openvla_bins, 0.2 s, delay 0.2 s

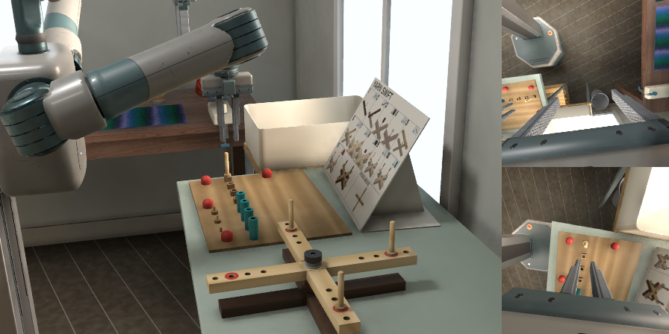R -57 -82 1746, 4 94 33, 98 -10 16, 23. L -206 -384 2022, 4 94 34, -19 -33 93, 128. Base. Camera 673, -4 -94 -34

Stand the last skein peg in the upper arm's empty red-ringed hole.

128 131 131 128 128 128 47 128 128 128 128 128 128 255 128 128 128
